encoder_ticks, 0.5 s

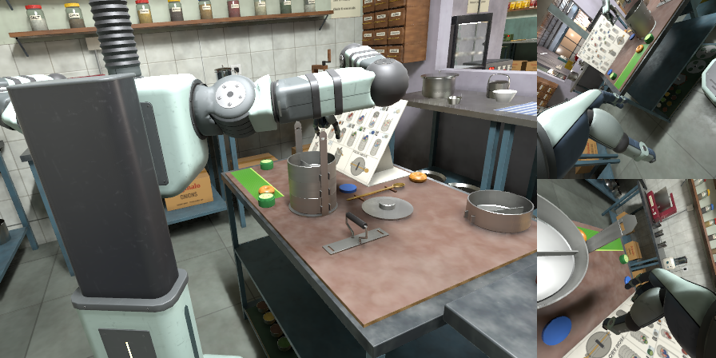R joints 141 86 50 105 61 -16 -122, 458 -399 981, 18 -14 -97, 61 79 0, 41, tips 13 2 105, 13 76 105, 6 36 62, -8 34 55. L joints 135 73 46 105 53 -33 -117, 438 309 971, 0 -2 -100, -38 92 -2, 81, tips 13 10 103, 20 -89 104, 5 -89 105, -8 -34 56. Torso joints 719. Base. Camera -604 -383 1268, 91 16 -37, 14 -99 -9
3648,3025,2618,3240,2741,1870,656,41,13,2,105,13,76,105,6,36,62,-8,34,55,3588,2883,2569,3246,2647,1671,721,81,13,10,103,20,-89,104,5,-89,105,-8,-34,56,719,0,0,2048

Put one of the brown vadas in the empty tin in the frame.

3664,3090,2623,3227,2768,1931,617,46,13,0,105,13,79,105,6,36,62,-8,34,55,3588,2883,2569,3247,2648,1672,721,81,13,11,103,20,-89,105,5,-90,105,-8,-34,56,719,0,0,2048
